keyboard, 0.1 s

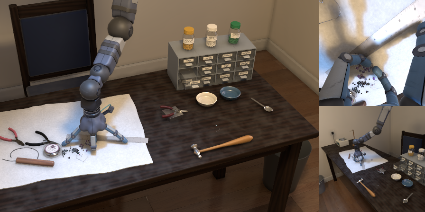R -217 1200 1368, 0 100 0, 8 0 -100, 10, tips 0 -13 132, 114 0 129, 0 13 133, -112 0 132. Base. Camera 1202, 1 60 80, 100 -2 0

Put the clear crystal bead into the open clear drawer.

> x1 ring 1 0 1
